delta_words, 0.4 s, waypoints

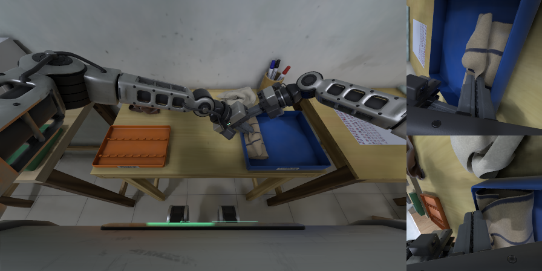R 159 388 351, -76 65 1, 65 76 0, 2. L 160 387 282, 79 62 0, -62 79 0, 2. Base. Head 0 56. Camera 445, 0 83 56, 100 0 0

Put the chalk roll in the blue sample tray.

R left 3 away 2 tipaway 0 open 15 L right 1 up 1 near 1 tipaway 0 close 2 B500500500 E499499
